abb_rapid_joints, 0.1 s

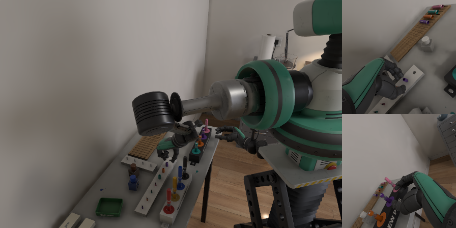R joints 19 17 -79 88 109 47 4, 388 138 73, 45 87 -21, 89 -46 1, 26, tips 15 26 124, 24 68 126, 7 68 125, -10 40 66, -22 39 59. L joints 67 99 -115 133 9 -58 112, 281 406 69, -1 -1 -100, -77 -64 1, 20, tips 15 -29 124, 24 -64 126, 6 -65 125, -10 -40 66, -21 -39 60. Torso joints 323. Base. Camera -552 608 840, 82 -20 -54, -24 -97 0
T_ROB_R: MoveAbsJ [18.7,17.3,-78.6,88.3,108.7,47.3,3.8], vmax, fine, tool0;
T_ROB_R: g_MoveTo 26.4;
T_ROB_R: Set_thumb [15.4,26.3,124.3];
T_ROB_R: Set_index [24.3,67.8,125.5];
T_ROB_R: Set_middle [6.6,67.5,125.1];
T_ROB_R: Set_ring [-10.0,40.0,65.6];
T_ROB_R: Set_little [-21.7,38.8,59.2];
T_ROB_L: MoveAbsJ [67.0,98.6,-115.2,132.5,8.5,-58.0,112.3], vmax, fine, tool0;
T_ROB_L: g_MoveTo 20.0;
T_ROB_L: Set_thumb [15.4,-29.4,124.4];
T_ROB_L: Set_index [23.5,-64.1,125.5];
T_ROB_L: Set_middle [6.3,-64.6,125.3];
T_ROB_L: Set_ring [-9.6,-40.2,66.2];
T_ROB_L: Set_little [-21.4,-38.9,59.5];
Set_torso [322.9];
Set_base [0.0,0.0,0.0];

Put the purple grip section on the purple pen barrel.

T_ROB_R: MoveAbsJ [18.7,17.4,-78.6,88.3,108.7,47.2,3.7], vmax, fine, tool0;
T_ROB_R: g_MoveTo 26.3;
T_ROB_R: Set_thumb [15.3,26.4,124.3];
T_ROB_R: Set_middle [6.2,67.6,125.8];
T_ROB_R: Set_ring [-10.0,40.0,65.7];
T_ROB_R: Set_little [-21.5,39.0,58.8];
T_ROB_L: MoveAbsJ [66.9,98.6,-115.3,132.4,8.5,-58.0,112.4], vmax, fine, tool0;
T_ROB_L: g_MoveTo 20.2;
T_ROB_L: Set_thumb [15.4,-29.5,124.4];
T_ROB_L: Set_index [23.5,-64.9,125.4];
T_ROB_L: Set_ring [-9.6,-40.3,66.3];
T_ROB_L: Set_little [-21.3,-38.9,59.2];
Set_base [0.1,0.0,0.0];
